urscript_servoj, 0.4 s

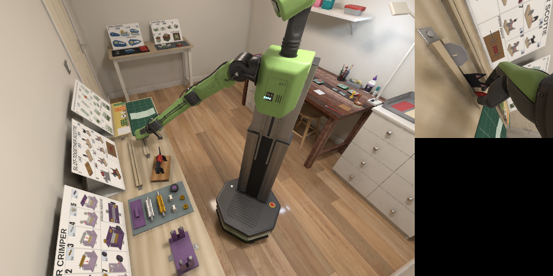R joints -5 50 43 -29 34, 254 -753 38, -37 -48 -80, 80 -61 0, 8, tips 15 31 125, 15 63 125, 6 44 74, -10 40 66. Torso joints 861. Base. Camera 867 105 940, -63 -36 -69, -49 87 0
servoj([-0.0947, 0.8771, 0.7476, -0.4991, 0.5869])
rq_move(235)
set_thumb([0.015, 0.031, 0.125])
set_index([0.015, 0.063, 0.125])
set_middle([0.006, 0.044, 0.074])
set_ring([-0.010, 0.040, 0.066])
set_torso([0.861])
set_base([0.000, 0.000, 0.0000])

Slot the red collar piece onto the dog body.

servoj([-0.0976, 0.8778, 0.7516, -0.5023, 0.5892])
rq_move(253)
set_thumb([0.015, 0.036, 0.125])
set_index([0.016, 0.058, 0.125])
set_middle([0.006, 0.044, 0.075])
set_base([0.000, 0.000, -0.0004])
